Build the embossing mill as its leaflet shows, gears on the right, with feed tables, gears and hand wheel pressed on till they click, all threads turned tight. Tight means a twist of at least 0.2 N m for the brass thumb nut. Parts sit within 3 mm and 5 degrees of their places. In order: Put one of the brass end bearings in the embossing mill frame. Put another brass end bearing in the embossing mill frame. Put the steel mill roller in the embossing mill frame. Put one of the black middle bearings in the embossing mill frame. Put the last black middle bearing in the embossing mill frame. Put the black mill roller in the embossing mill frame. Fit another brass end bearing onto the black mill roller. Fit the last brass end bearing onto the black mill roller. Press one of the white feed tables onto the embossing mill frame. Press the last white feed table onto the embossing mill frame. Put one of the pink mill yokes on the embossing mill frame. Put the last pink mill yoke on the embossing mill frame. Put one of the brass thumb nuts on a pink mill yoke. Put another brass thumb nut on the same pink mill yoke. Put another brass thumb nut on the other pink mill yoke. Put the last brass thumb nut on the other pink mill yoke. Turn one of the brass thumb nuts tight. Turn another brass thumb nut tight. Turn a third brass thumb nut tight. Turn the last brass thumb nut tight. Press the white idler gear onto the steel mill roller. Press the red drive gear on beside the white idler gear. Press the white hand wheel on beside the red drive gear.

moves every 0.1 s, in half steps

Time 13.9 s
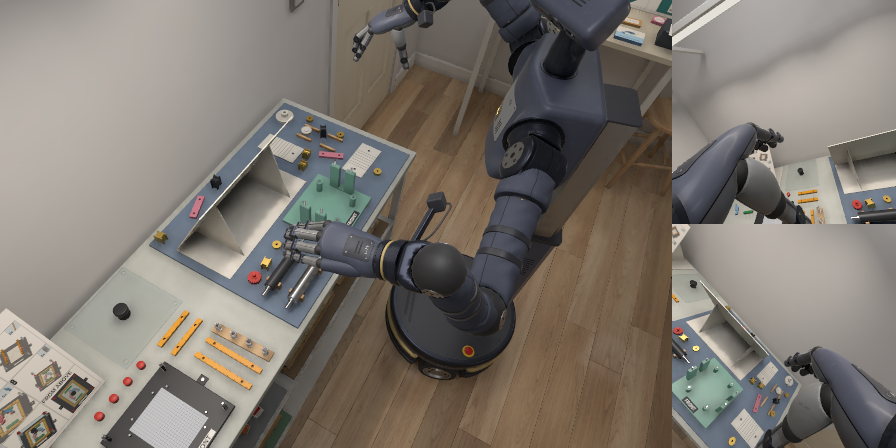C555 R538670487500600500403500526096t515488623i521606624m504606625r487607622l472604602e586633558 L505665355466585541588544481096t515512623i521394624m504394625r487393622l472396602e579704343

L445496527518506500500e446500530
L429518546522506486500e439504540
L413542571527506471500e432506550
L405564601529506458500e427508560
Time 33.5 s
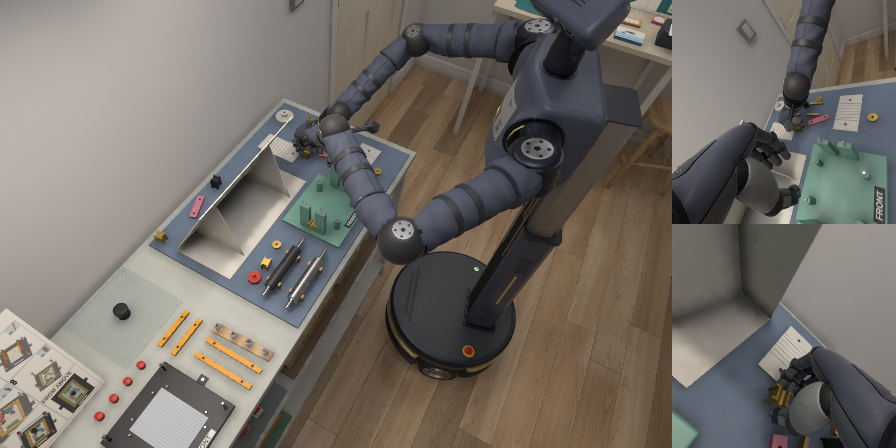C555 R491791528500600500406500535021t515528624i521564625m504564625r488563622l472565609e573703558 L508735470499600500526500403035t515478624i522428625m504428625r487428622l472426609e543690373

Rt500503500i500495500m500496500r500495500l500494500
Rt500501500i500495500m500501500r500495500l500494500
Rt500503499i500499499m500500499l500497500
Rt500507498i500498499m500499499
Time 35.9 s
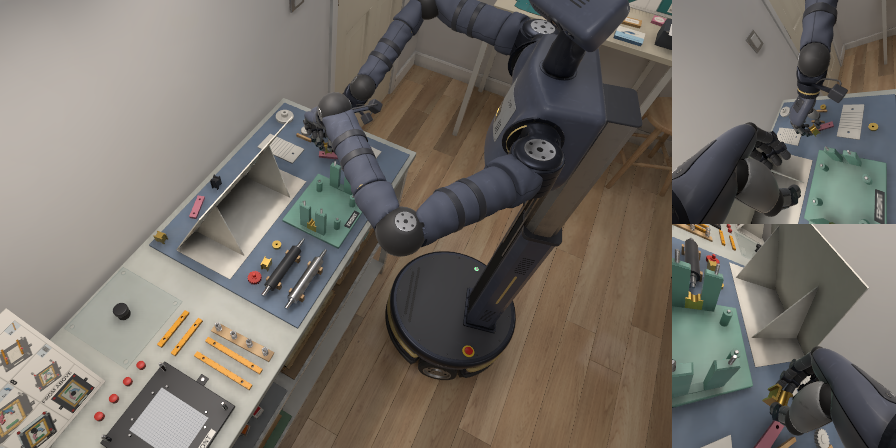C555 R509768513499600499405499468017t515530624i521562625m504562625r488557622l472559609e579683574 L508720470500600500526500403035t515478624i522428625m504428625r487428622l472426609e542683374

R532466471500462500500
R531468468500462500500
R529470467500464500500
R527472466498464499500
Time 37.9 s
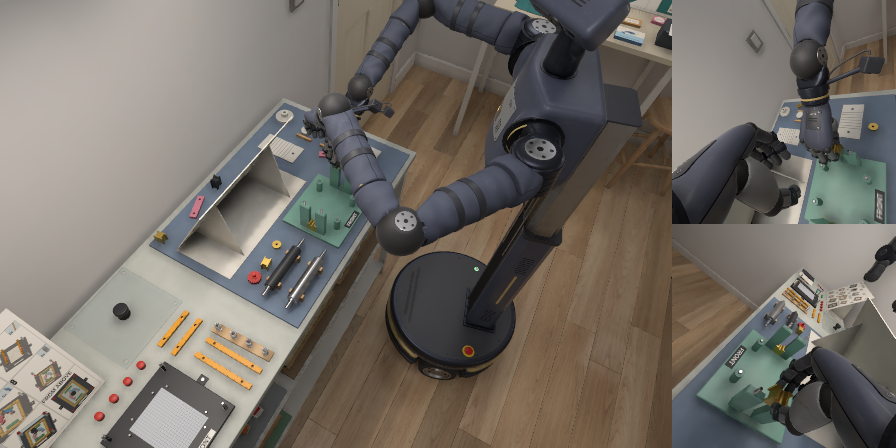C555 R520761489499600498451498413017t515530624i521562625m504562625r488557622l472559609e575678568 L508720470500600500526500403035t515478624i522428625m504428625r487428622l472426609e542683374

Rr501503500l499505501
Rr501504501
Rr501505501l500505501
Rl500505501
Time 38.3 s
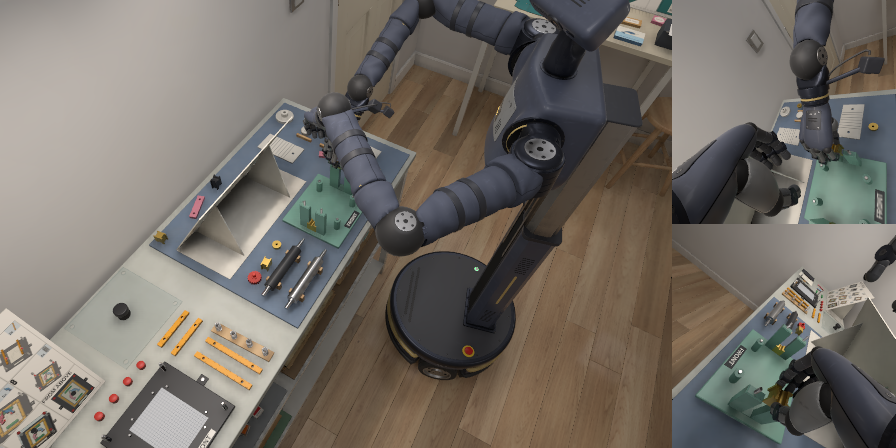C555 R520761489499600498451498413017t515531624i521562626m504562625r489561623l471564610e575678568 L508720470500600500526500403035t515478624i522428625m504428625r487428622l472426609e542683374

Rr500504501l500505500
Rm501495498r500504501l500505500
Rt500509498r500504500l500505500
hold
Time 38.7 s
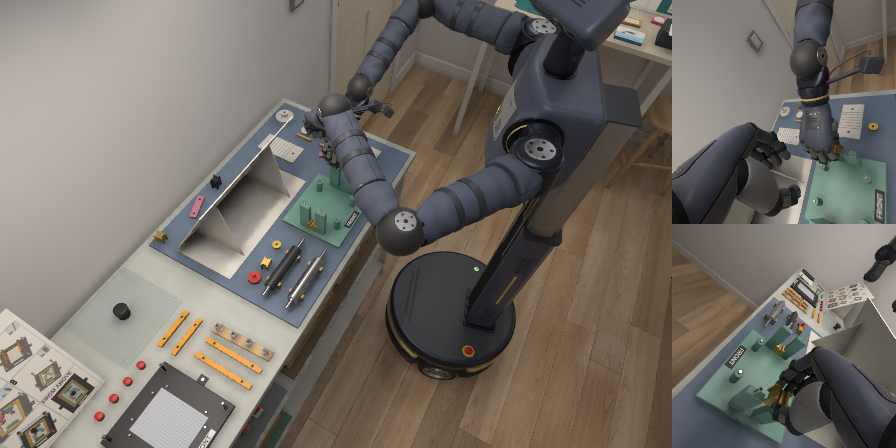C555 R520761489499600498451498413017t515530624i521562626m504562625r489567623l471571611e575678568 L508720470500600500526500403035t515478624i522428625m504428625r487428622l472426609e542683374

hold
R502506501499498502500
R501512503498498504500
R501516503
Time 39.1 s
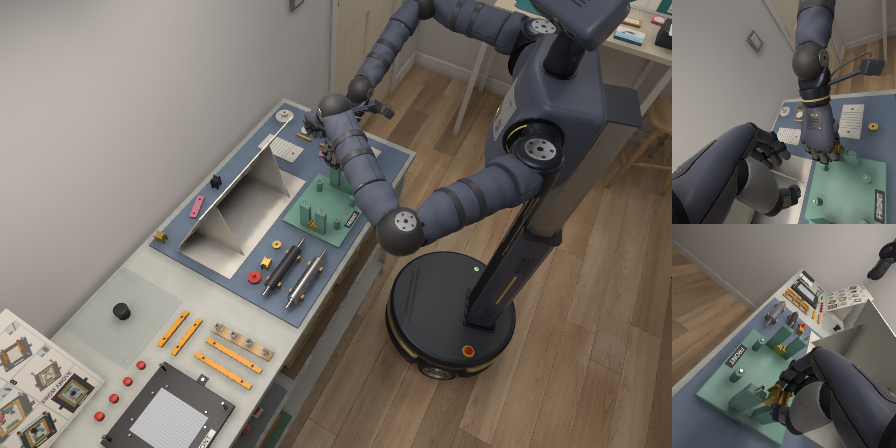C555 R520763490498600497452497413017t515530624i521562626m504562625r489568623l471572611e575680569 L508720470500600500526500403035t515478624i522428625m504428625r487428622l472426609e542683374

R502518501
R502528501
R500538500
R500548500
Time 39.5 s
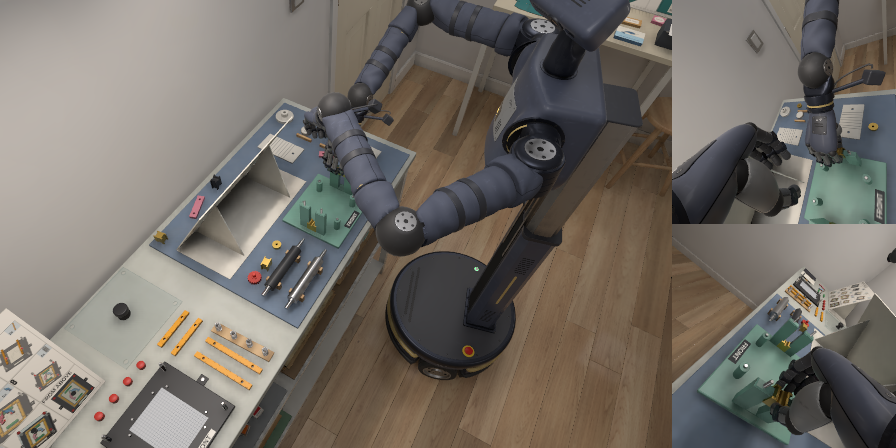C555 R520770490498600497452497413017t515530624i521562626m504562625r489568623l471572611e575684568 L508720470500600500526500403035t515478624i522428625m504428625r487428622l472426609e542683374

R502554501e494530488
R502554501
R502550501
R502540501
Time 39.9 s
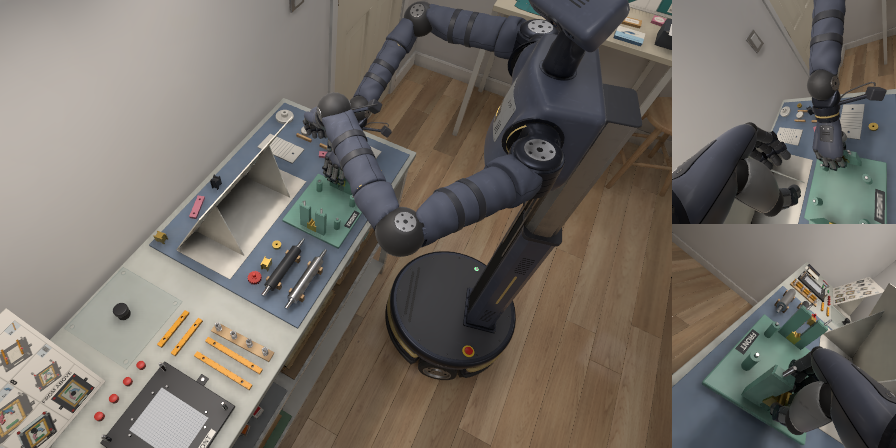C555 R521781490498600497452497413017t515530624i521562626m504562625r489568623l471572611e574691566 L508720470500600500526500403035t515478624i522428625m504428625r487428622l472426609e542683374

R502528501
R499514502
hold
hold
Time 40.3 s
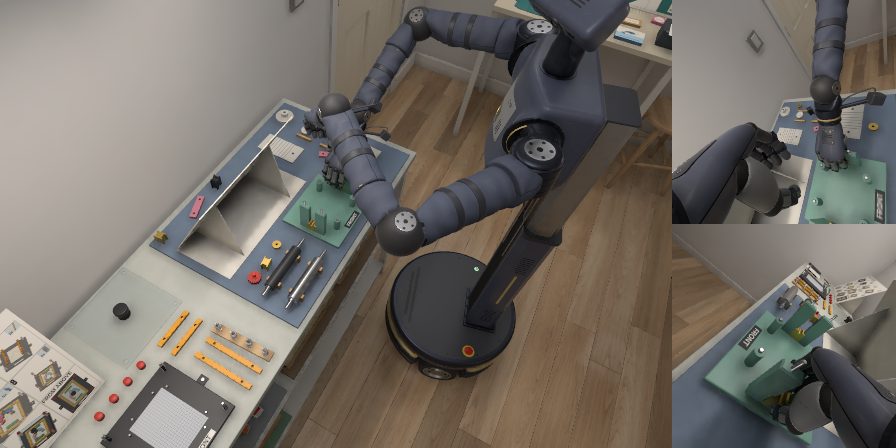C555 R520784490498600497452497413017t515530624i521562626m504562625r489568623l471572611e574694565 L508720470500600500526500403035t515478624i522428625m504428625r487428622l472426609e542683374

R502498501
hold
hold
Rt500507499i500496499m500496499r500504501l500504500 L499510488500494500500t500504500i499496500m500496500r500495500l500496500
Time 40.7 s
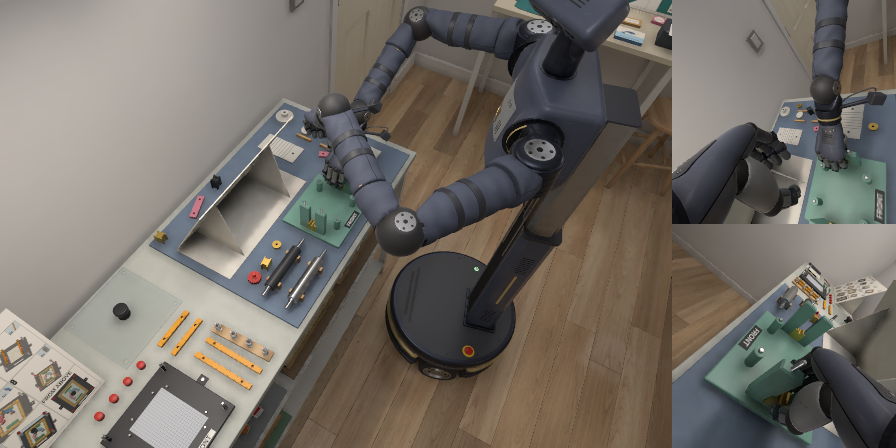C555 R521784490498600497452497413017t515530624i521562626m504562625r489568623l471572611e574694565 L508720470500600500526500403035t515478624i522428625m504428625r487428622l472426609e542683374

Rt500502500i500498500m500499500r500501500l500501500 L495524473500490500500t500506500i499495500m500494500r500494500l500494500
Rt500499500i500501500m500501500 L491540454500484500500
R500500500t500498500i500502500m500502500r500500499l500500501 L489552439500480500500i500498500
Rt500496499i500503499m500503499r500503500l500503501 L487562430500476500500
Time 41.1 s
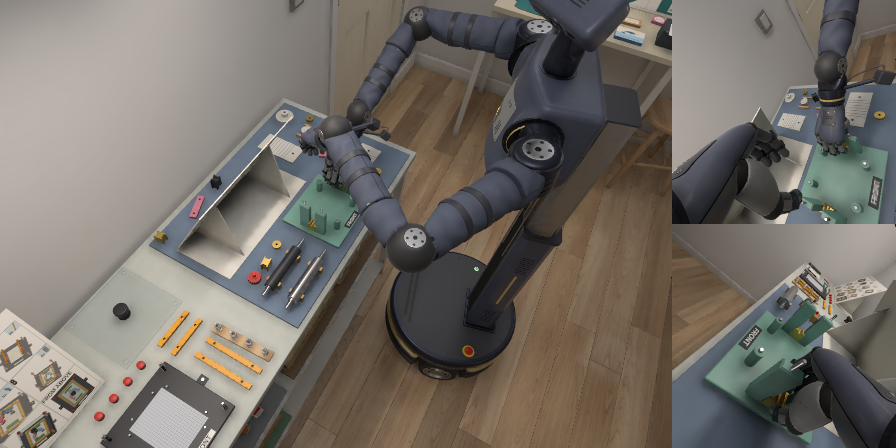C555 R520784490498600497452497413020t515529625i521564626m504564626r489570623l471575612e574694565 L505729459501600500538500408046t515484624i521423625m504422625r487422622l472420609e547686367

Rt500495500i500504500m500504500r500505500l500504500 L486566427499474502500
Rt500494500i500507500m500507500r500504499l500509499 L484568426499472502500e544510450
R500498500r499501499l501508498 L484566426500472500500
R500484500r499499499 L485566424500474500500
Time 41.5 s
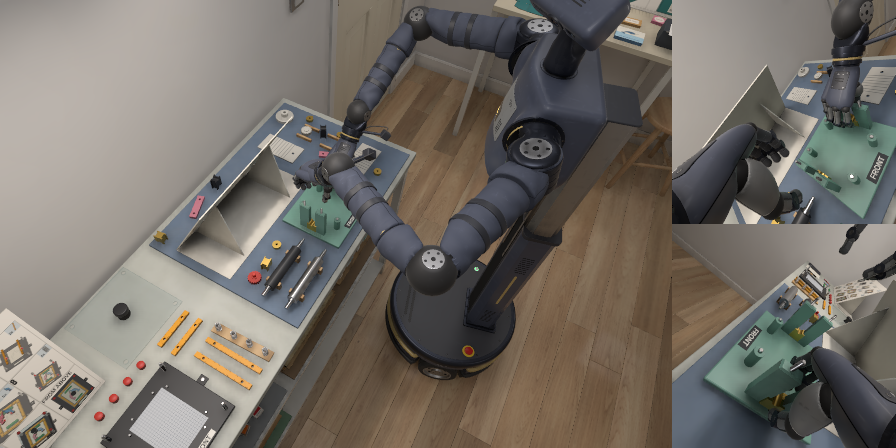C555 R521783490498600497452497413033t515523624i521571626m504571626r488573622l472583611e574694565 L502743443500600500556500417046t515484624i521423625m504422625r487422622l472420609e556689356

R500466500l501500499 L485568424500474500500
R500444500l501497499e498458508 L485566424500472500500
R503434499r500499500l500498500e501450512 L485566424500472500500
R501438503l500495499e505456513 L484566426499474502500
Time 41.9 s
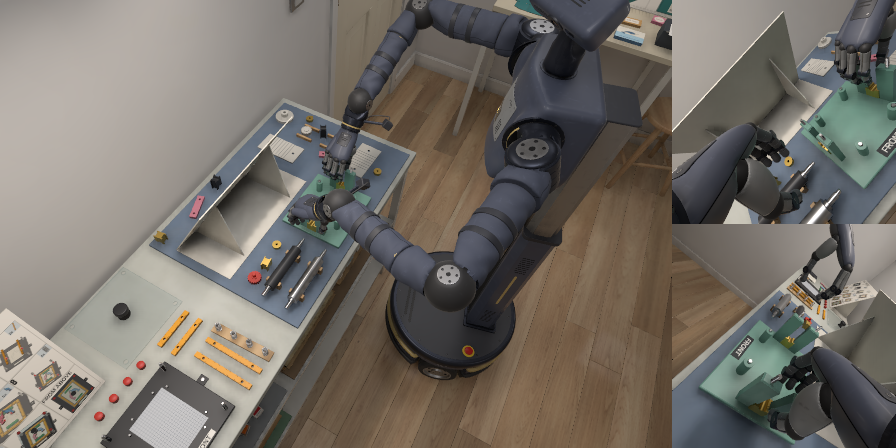C555 R521772490497600497452496413034t515522624i521571626m504571626r488572622l472581610e574686567 L499758427500600500572500430046t515484624i521423625m504422625r487422622l472420609e564692350

R501448507l500493500 L486566427499474502500
R501454512500502500500 L484566426500474500500
R502458514500504500500 L486566427500474500500e515504492
R501464521500506500500 L488568437500476500500
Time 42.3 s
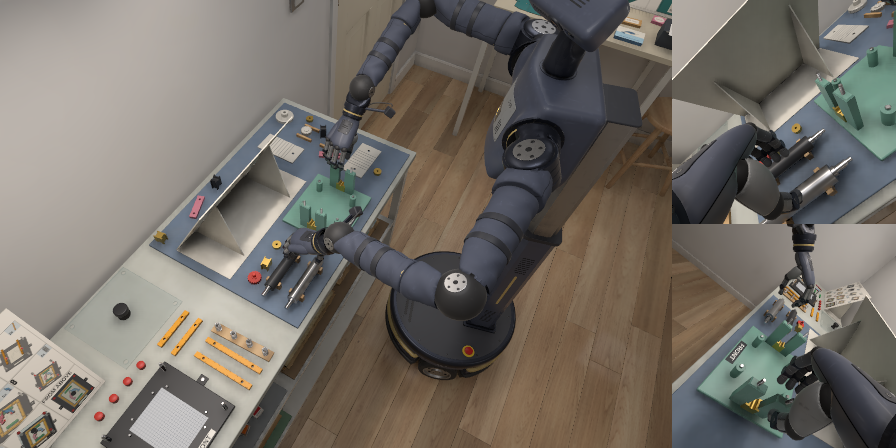C555 R521762492497600497450496414034t515522624i521571626m504571626r488572622l472574610e576679570 L496772411500600500584500445046t515484624i521423625m504422625r487422622l472420609e569694346

R501466525501506498500 L491566449499482502500
R503472530501506498500 L494554471499490502500
R502474537501508498500 L496538489500496500500
R503478544501508498500 L500520500
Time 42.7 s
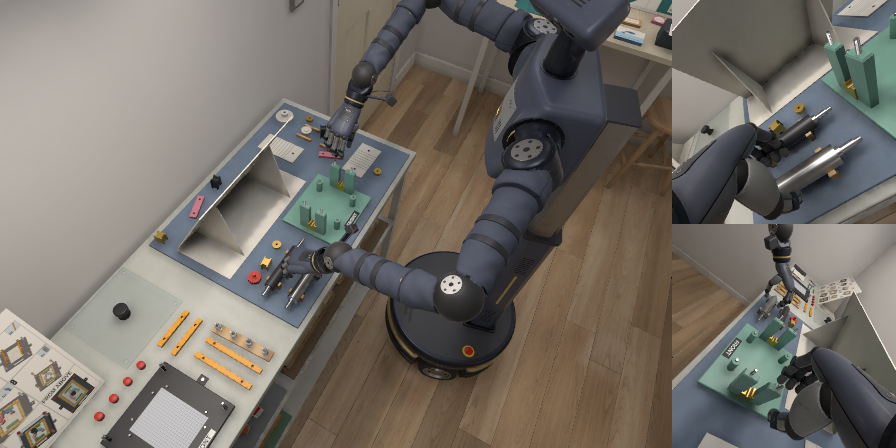C555 R521756499498600498445498416034t515522624i521571626m504571626r488572622l472574610e580675575 L494783406500600501587500451046t515484624i521423625m504422625r487422622l472420609e569697347

R504480553501510498500
R506486571501516498500e537484538 L500500500
R507496588501518498500e543486540
R507508592501518498500
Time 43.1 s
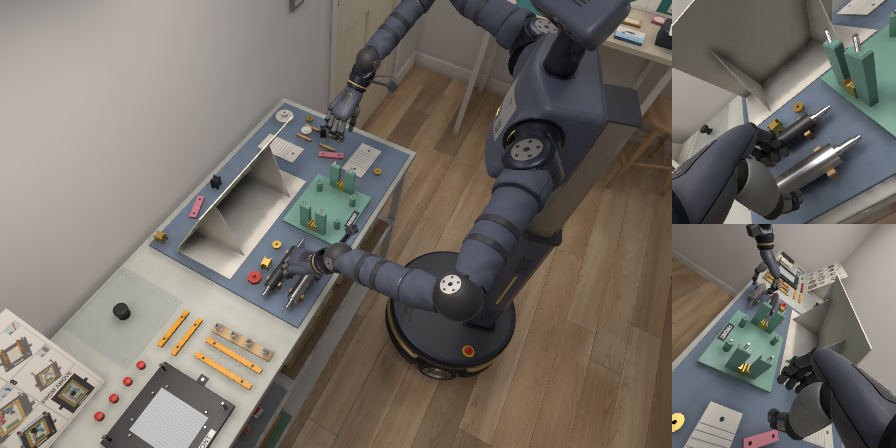C555 R522754515499600499436498423034t515522624i521571626m504572626r488572622l472574610e588672583 L495783406500600501587500451046t515484624i521423625m504422625r487422622l472420609e569697347

R507516583501518498500
R505516564501514498500
R503512541503508499500
R501506521503504499500
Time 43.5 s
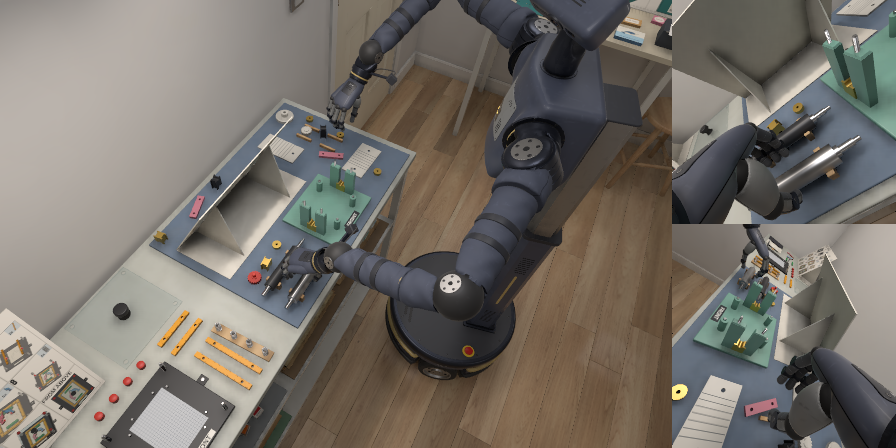C555 R523757528500600500430500429034t515522624i521571626m504572626r488572622l472574610e595673589 L495783406500600500587500451046t515484624i521423625m504422625r487422622l472420609e569697347

R500502504
hold
hold
L502510501
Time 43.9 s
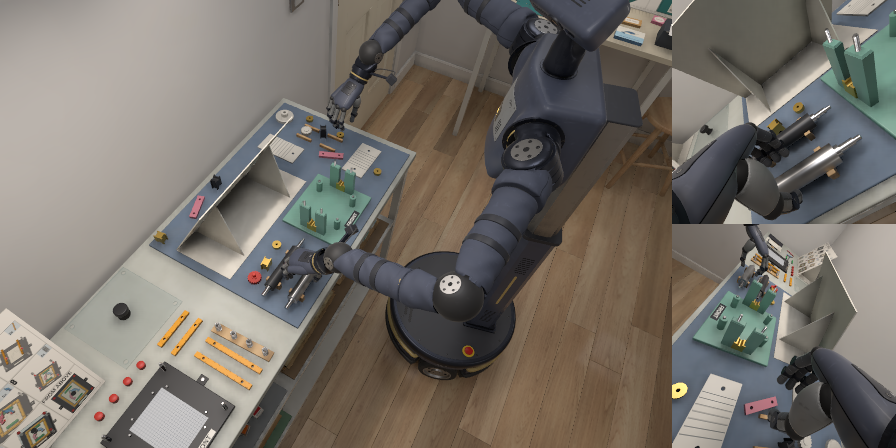C555 R523757528500600500429500429034t515522624i521571626m504572626r488572622l472574610e595673589 L494783406500600500587500451046t515484624i521423625m504422625r487422622l472420609e569697347

L502522501
L500530500
L500532500
L500530500
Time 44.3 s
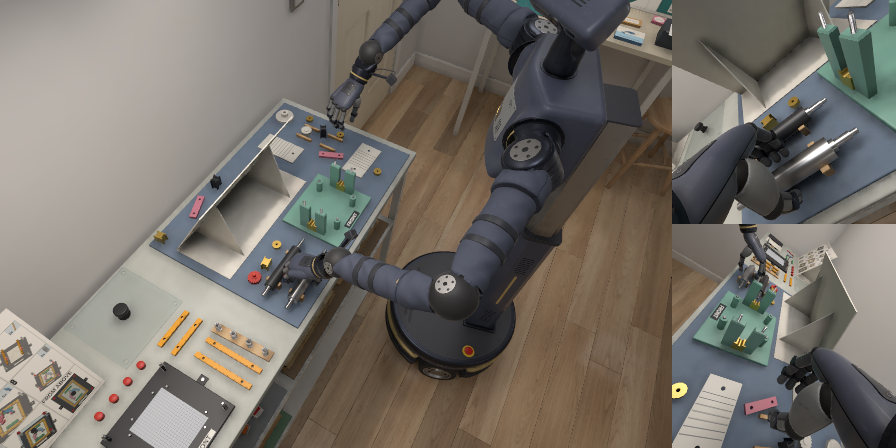C555 R523757528500600500429500429034t515522624i521571626m504572626r488572622l472574610e595673589 L495790406500600500587500451046t515484624i521423625m504422625r487422622l472420609e568700349

L502524501
hold
L500504500
hold
L500500500
